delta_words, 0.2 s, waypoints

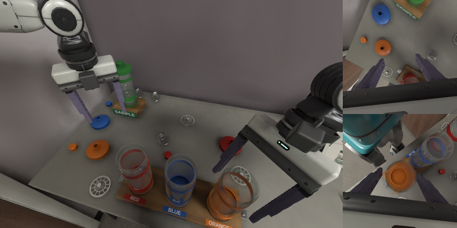R 143 346 107, -36 91 -20, -49 0 87, 100. L -202 317 320, -2 100 4, 90 0 43, 90. Base. Head 3 45. Camera 513, 0 71 70, 100 0 0

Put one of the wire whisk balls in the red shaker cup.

R right 2 down 3 tipaway 9 ccw 30 tipright 9 close 1 L right 79 down 15 away 88 tipaway 9 cw 7 tipleft 4 close 20 B500500500
